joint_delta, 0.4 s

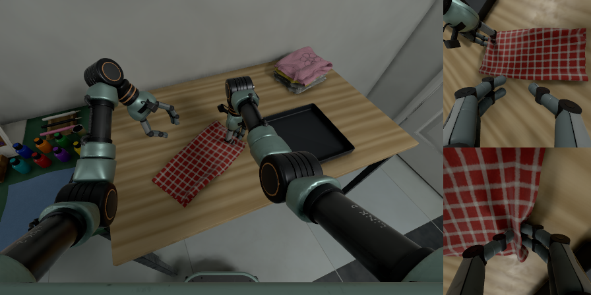R joints 50 -19 39 -11 -91 53, 623 -51 817, -2 0 -100, 78 -63 -2, 10, tips 0 -14 145, 12 13 146, -12 13 146. L joints 37 8 79 42 -112 -26, 587 175 929, 0 -53 -85, -79 53 -33, 37, tips 0 28 145, 12 -26 147, -12 -26 147. Torso joints 706. Base. Head 0 54. Camera 128 1 1457, 58 0 -81, 0 -100 0

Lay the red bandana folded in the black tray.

R500500500500500500490t500507497i500495498m500495498 L500500500500500500501t500499500i500500500m500500500 B500500500 E500500
